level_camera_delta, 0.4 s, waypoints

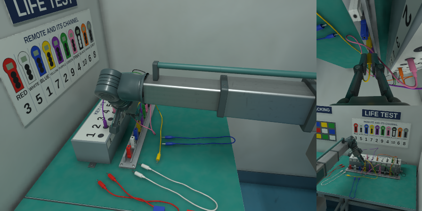R -97 442 640, 19 82 54, -95 1 32, 10. Base. Camera 538, -2 53 85, 100 4 0

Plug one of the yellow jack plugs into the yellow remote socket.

R501508501500500500490 B500500500
